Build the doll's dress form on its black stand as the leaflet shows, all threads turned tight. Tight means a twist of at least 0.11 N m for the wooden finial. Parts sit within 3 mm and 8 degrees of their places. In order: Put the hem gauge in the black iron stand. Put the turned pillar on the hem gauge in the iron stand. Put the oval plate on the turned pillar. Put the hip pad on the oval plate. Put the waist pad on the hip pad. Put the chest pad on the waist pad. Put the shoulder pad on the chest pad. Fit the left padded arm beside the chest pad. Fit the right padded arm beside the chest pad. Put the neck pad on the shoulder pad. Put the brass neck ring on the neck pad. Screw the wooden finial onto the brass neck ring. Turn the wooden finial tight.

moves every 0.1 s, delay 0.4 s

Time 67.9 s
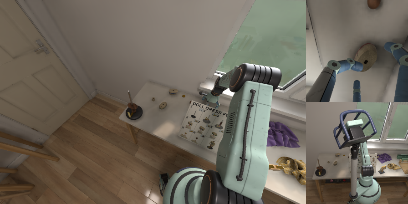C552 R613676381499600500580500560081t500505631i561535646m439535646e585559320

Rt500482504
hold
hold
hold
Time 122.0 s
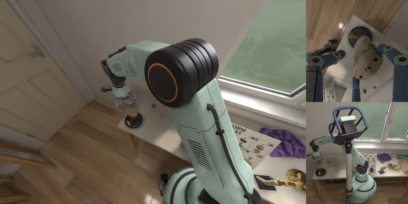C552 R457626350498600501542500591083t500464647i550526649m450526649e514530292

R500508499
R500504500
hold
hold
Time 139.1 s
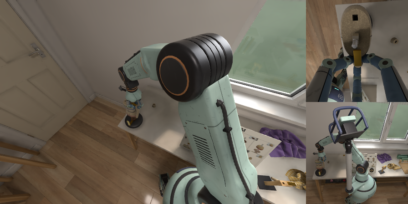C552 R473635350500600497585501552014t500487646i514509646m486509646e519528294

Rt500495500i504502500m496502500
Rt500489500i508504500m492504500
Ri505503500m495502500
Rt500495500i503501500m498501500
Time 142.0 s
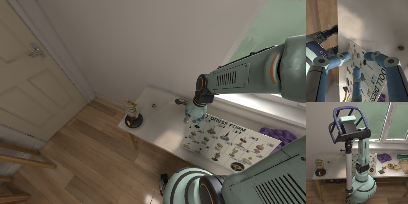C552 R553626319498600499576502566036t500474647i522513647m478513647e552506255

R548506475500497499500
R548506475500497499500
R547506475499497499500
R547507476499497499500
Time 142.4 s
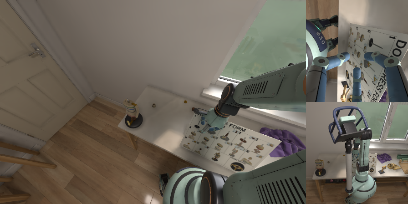C552 R573628309497600500573502568036t500474647i522513647m478513647e552505251

R547508476500497499500
R548509475500498499500
R547509475499498499500
R547510475499497499500
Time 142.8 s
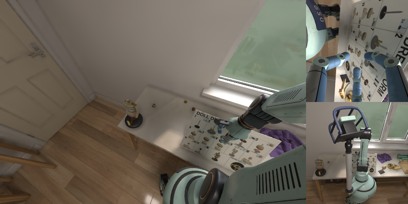C552 R594631298497600500570502572036t500474647i522513647m478513647e555506254

R547511476500497499500
R548511475500497499500
R548512475499497499500
R547513475499497500500
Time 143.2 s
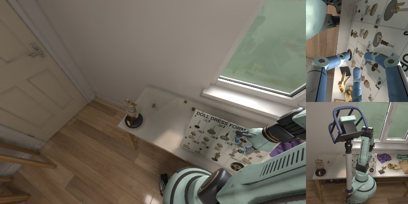C552 R614635287497600501567502574036t500474647i522513647m478513647e565507260

R547513476500497500500
R547513476500497499500
R547514475
R547514475500498499500
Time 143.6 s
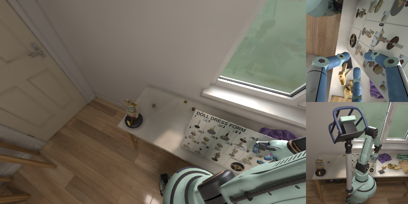C552 R634639276497600501563501577036t500474647i522513647m478513647e581511261

R547514476500497500500
R545514476500497500500
R542513478500497499500
R532510483
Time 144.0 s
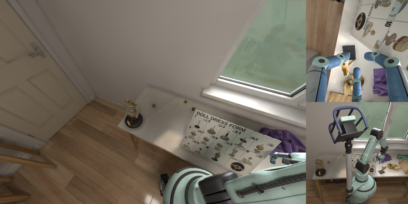C552 R654645265496600501560501580036t500474647i522513647m478513647e598518259

R523506488499499499500
R511503494
hold
hold
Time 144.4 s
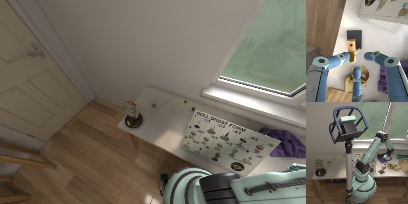C552 R673650255495600502557501582036t500474647i522513647m478513647e613528254

hold
R500508500
R500516500
R500522500
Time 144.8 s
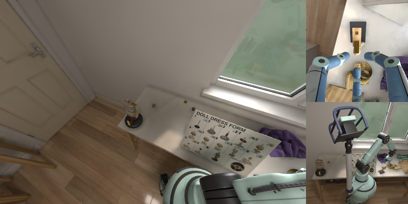C552 R679652252496600501556502583036t500474647i522513647m478513647e617531252

R500524500
R500520500
R500514500
R500507500
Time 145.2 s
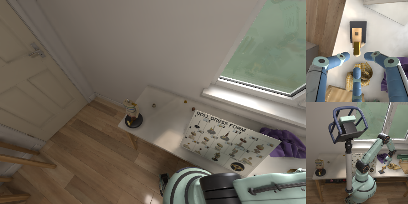C552 R679655252496600501556502583036t500474647i522513647m478513647e619533253

R500502500
hold
hold
R500500500t500506500i496497500m504498500
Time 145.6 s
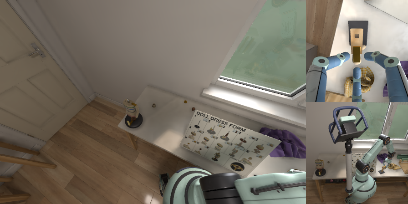C552 R679664252496600501556502583036t500474647i522513647m478513647e623537253

hold
Rt500506500i496497500m504498500
Rt500506500i496497500m504498500
Rt500505500i496498500m504498500
Rt500506500i495498500m504497500
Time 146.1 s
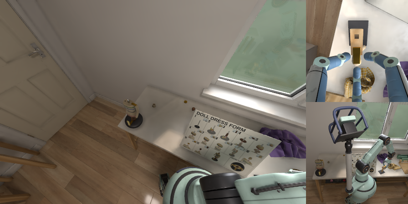C552 R679664252496600501556502583031t500477647i521512647m479512647e624537253

Rt500501500i498499500m505497500
Ri500500499m505497500
Rt500500499i500500499m505497500
Rt500507497i493496497m504498497
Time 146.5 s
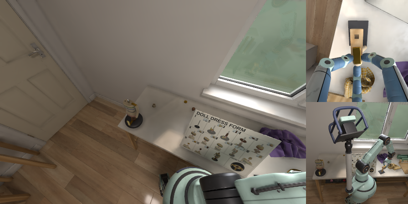C552 R679664252496600501556502583020t500483647i517509647m484509647e624537253

Rt500512495i487493494m509495494
Rt500514494i484491492m513493492
hold
Ri485490492m513492492
hold
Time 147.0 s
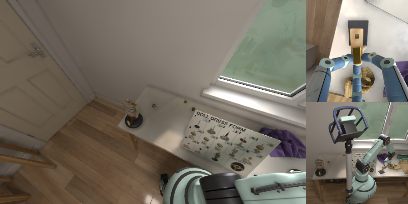C552 R679664252496600501556502583017t500484647i517509647m487507647e623537253

Ri484490492
Rm513492492
R500494500t500513494i483490491m514492492
R500484500m514491491
R501472503500499500500t500514493i483489490m515491491
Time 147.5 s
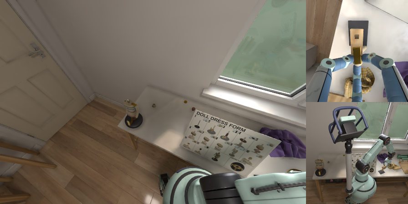C552 R679664252496600501556502583015t500486647i515509646m488507646e624537253

R502461509500496500500
R497458515500491500500i482488490
R486460519500486501500t500515493i481488489m517491490
R473463520500482501500t500516492i481487488m518490489
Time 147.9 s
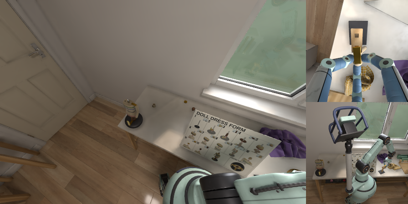C552 R679660252496600501556502583015t500486647i515509647m488507646e622536253

R464466518500481501500
R460467516500481501500
R459468515500481501500
R458469516500481501500
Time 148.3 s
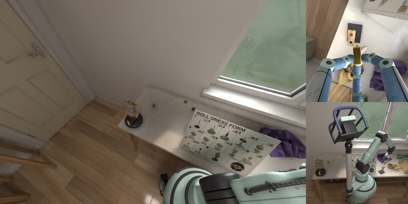C552 R675642258496600500542502591014t500486647i515509647m488507646e612527255

R458471517500481501500
R458474520500481501500
R457477522500482502500
R456480525500481502500
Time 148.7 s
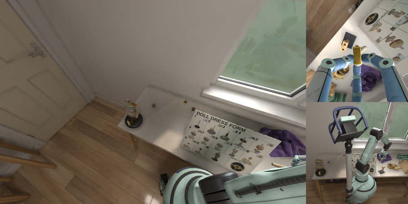C552 R657628265497600499514502599014t500486647i515509647m488507646e593515258

R457484527500481502500
R457488530500482502500
R456491533501482502500
R456494535501482502500
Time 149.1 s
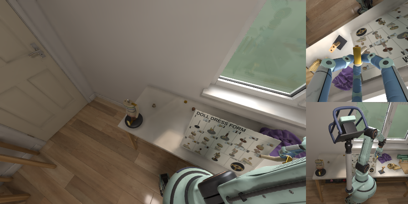C552 R639617274497600497486502599014t500486647i515509647m488507646e573508257

R457497536500482502500
R458499535500483502500
R457499534501483502500
R455499533501484502500
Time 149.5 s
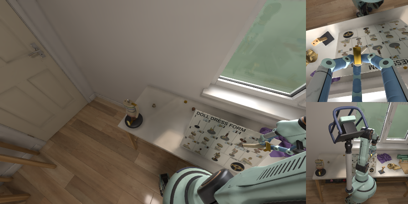C552 R619612287497600496459502591014t500486647i515509647m488507646e558506254

R453499531501485502500
R451499529500485503500
R450499526500485503500
R450500524501486502500
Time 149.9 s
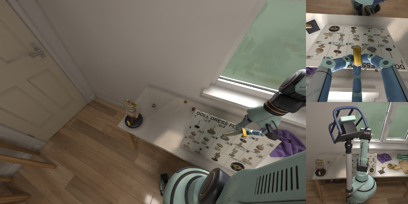C552 R601611302497600494437502578014t500486647i515509647m488507646e552505251

R449500522501487502500
R448500520501488502500
R447500518500488502500
R447501515500489503500
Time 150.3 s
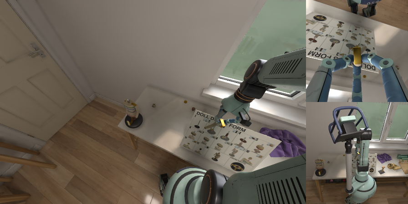C552 R580611313496600493421501562014t500486647i515509647m488507646e551505250

R445501513500490503500
R445501512501490502500
R445501512501490502500
R445501512500490502500
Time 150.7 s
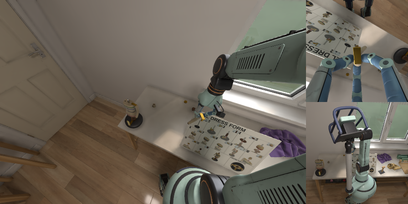C552 R557610321497600492411501546014t500486647i515509647m488507646e552505251

R446501512500490503500
R445501512500490503500
R446501512500490502500
R445501512500490502500
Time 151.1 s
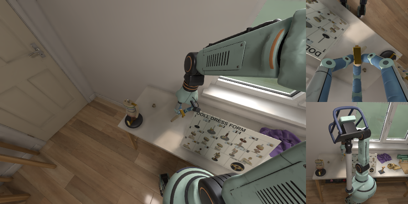C552 R534610326496600492405499532014t500486647i515509647m488507646e551506256

R444501512500490502500
R444501513500490502500
R445502513500489502500t501515492i481486488m517491489
R446502514500489502500
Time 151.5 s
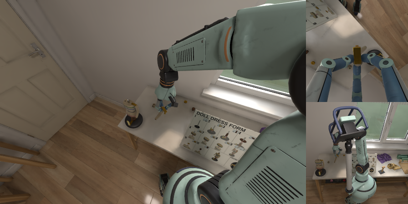C552 R511610330496599491402497517014t500486647i515509647m488507646e546508265

R447503516500489502500
R447503518500489502500
R447504519500489503500
R448505520500488503500
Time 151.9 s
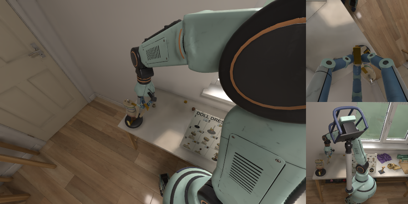C552 R487610335496599490400496501014t500486647i515509647m488507646e536513276

R449505522500488502500
R453507524501487502500
R459513527501485503500
R475521529500484503500
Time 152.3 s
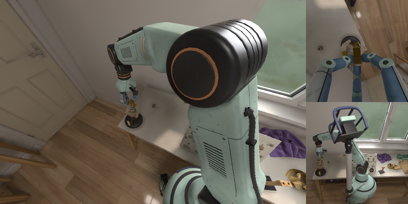C552 R464611343496599489401494484014t500486647i515509647m488507646e523522286

R496529530500483503500
R508531525500486503500
R508527515501492502500
R503518506501497501500
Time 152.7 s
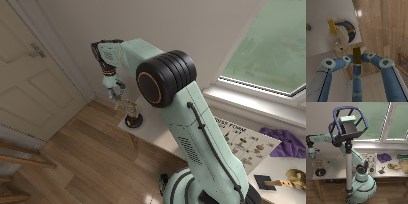C552 R446615353496599488407491464014t500486647i515509647m488507646e508537297

R501508501
hold
hold
hold
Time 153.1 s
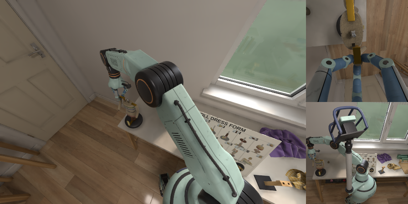C552 R447627362495599487415489448014t500486647i515509647m488507646e505549305

hold
R499500501501500499500
hold
R500501500501500499500
R500501500502500498500
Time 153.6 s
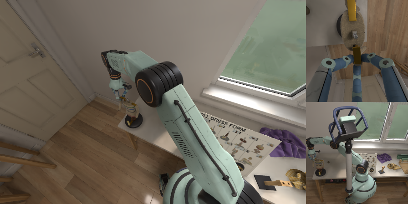C552 R447628362495599487415489448014t500486647i515509647m488507646e505549305

R500501500t501516492m516490490
R500501500501501499500t501516492
R500501500501501499500t501516492
R500500500502500498500t501516492
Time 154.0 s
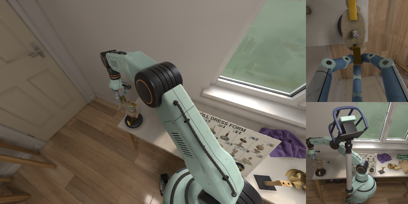C552 R447628363496599489415491448014t500486647i515509647m488507646e505549305

R500500500502500498500t501516492m516491490
Rt501516492
R500501501501500499500t501516492
R500501501502500499500t501516492
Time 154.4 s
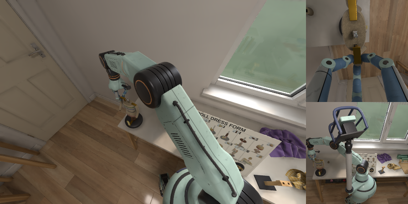C552 R447629363498600491414494449014t500486647i515509647m488507646e504549305

R500501501502501499500t501516492i480486487
R500500500502501498500t501516492
Rt501516492
R500502500501500499500t501516492
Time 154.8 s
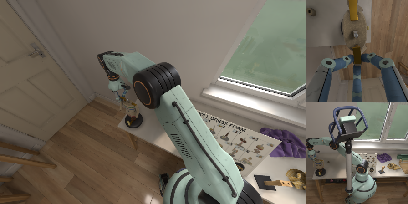C552 R447629363500600493414497449014t500486647i515509647m488507646e504549304

R500503501t501516492
R500504500t501516492
R500505500t501516492
R500506500t501516492
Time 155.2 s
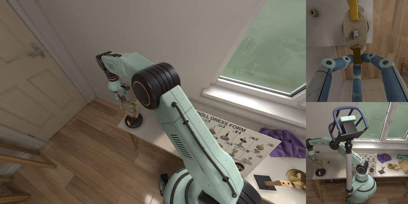C552 R447629363502600495414500450014t500486647i515509647m488507646e503549304

R500506500t501516492
R500506500t501516492
R500505500t501516492m515491491
R499505499501499500500t501516492
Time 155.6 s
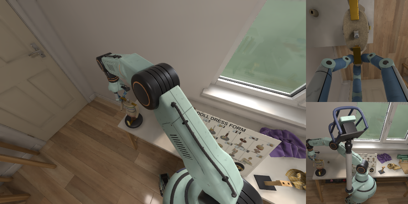C552 R447631363503600496414500450014t500486647i515509647m488507646e503549304

R499506499t502516492
R500504499500499500500t502516492
R500502500t502516492
Rt502515492
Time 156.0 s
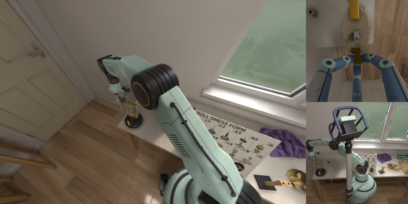C552 R447633363503600496414500449014t500486647i515509647m488507646e502550304

Rt502515492
Rt502516492
Rt501508497i490493495m508495496
Rt500499500i499500500m501500500
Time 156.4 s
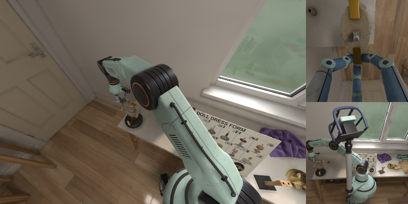C552 R447635363503600496414501448014t500486647i515509647m488507646e502550304

Rt500498500i502501500m498501500
Rt500496500i503502500m497502500
Rt500491499i507504499m493504499
Ri507504500m493504500
Rt500495500i503501500
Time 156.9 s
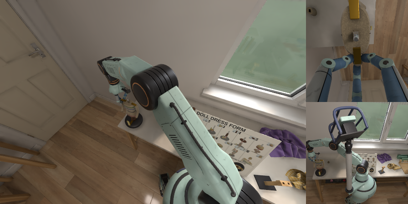C552 R447635363503600496414501448016t500485647i516509647m487507647e502550304

hold
hold
hold
R500489500t500495500i504503500m495503500
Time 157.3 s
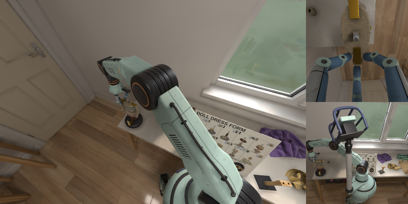C552 R447635363503600496414501448030t500477646i521513647m481511646e502550304

R502479502
R508475513
R517480525
R528491530500497500500
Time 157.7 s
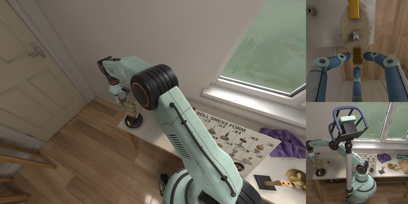C552 R447635363503600496414501448033t500475647i522512647m479512646e502550304

R537503529500492500500
R543512521500488501500
R545518513500486501500
R543524512501484501500
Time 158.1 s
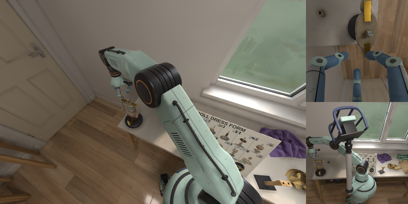C552 R452625370503600497415500448043t500470647i526515647m474515646e504550306

R539530515501484501500
R535535517500484500500
R531537519501484500500
R529538519501484501500
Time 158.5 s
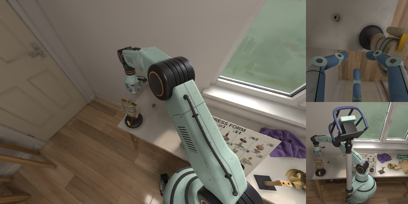C552 R470631379502600497426499433044t500470647i526515647m474515646e513547310

R528539518501484501500
R527541516501484501500
R525542512501484501500
R523542508501485501500
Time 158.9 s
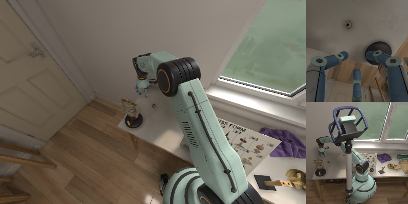C552 R485646387501600498444499417044t500470647i526515647m474515646e520550315

R520540504501486501500
R514532501501489501500
R509522500501493500500
R504511500501496500500
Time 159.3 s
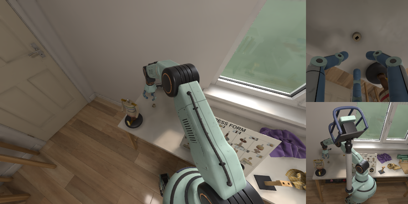C552 R497665393500600499466499406044t500470647i526515647m474515646e524560322

hold
R500500500
hold
R500501500
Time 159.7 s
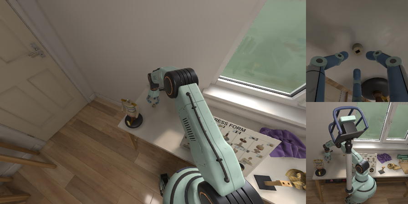C552 R502677394500600500480500402044t500470647i526515647m474515646e526566326

R500507500
R501515499
R501522499
R500524500
R500521500
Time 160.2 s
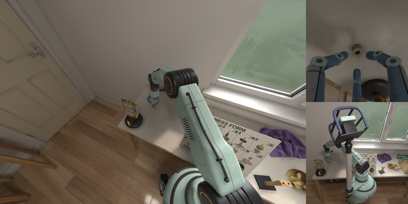C552 R502678394499600500481500402044t500470647i526515647m474515646e527567326

R500514500
R500507500
hold
hold
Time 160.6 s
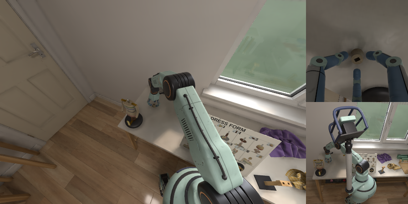C552 R503687394499600500481500402044t500470647i526515647m474515646e526572328

hold
Rt500505500i495497500m504498500
hold
Rt500505500m504498500
Rt500505500i495497500m504498500
Rt500505500i495497500m504498500
